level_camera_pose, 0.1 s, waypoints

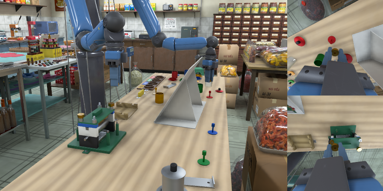R -107 224 953, 0 100 -1, -14 -1 -99, 23. L 400 337 1505, 1 100 0, -77 0 -64, 23. Base. Camera 1273, 0 28 96, 100 -1 0
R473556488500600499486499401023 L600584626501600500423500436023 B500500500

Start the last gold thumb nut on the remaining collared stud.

R473556488501600500486500401000 L583571637500600500423500436000 B500501500
